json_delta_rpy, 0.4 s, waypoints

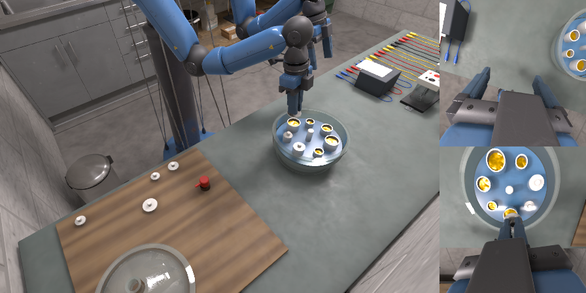R 572 -33 153, 17 0 -99, 2 -100 1, 11. L 509 210 183, 39 0 -92, 0 -100 0, 94. Base. Camera 850 -601 663, -49 44 -75, 71 70 -5

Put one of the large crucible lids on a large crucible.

{"right": {"position": {"x": 2.3, "y": 6.6, "z": -6.2}, "rotation": {"roll": 0.3, "pitch": -0.2, "yaw": 0.0}, "grip": 0.07}, "left": {"position": {"x": -0.3, "y": -0.6, "z": 0.3}}, "base": {"forward": 0.1, "left": 0.1, "turn_left": 0.0}}
